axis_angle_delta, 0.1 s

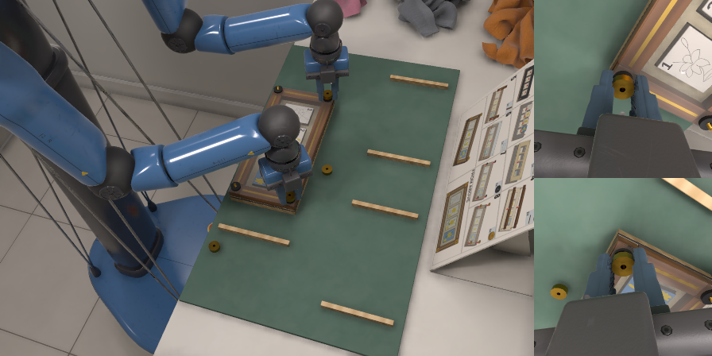R 446 -22 70, 0 0 -100, -78 -62 0, 23. L 446 273 70, 0 0 -100, -94 -33 0, 21. Base. Camera 724 -620 1074, -27 51 -82, 94 32 -11

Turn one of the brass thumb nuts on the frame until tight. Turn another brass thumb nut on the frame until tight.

right position: 0.0 -0.1 0.1; rotation: 0.00 0.00 -1.00 29.0; gripper: 1.0
left position: 0.0 0.0 0.1; rotation: -0.01 0.00 -1.00 28.9; gripper: 1.0
base: 0.0 0.0 0.0
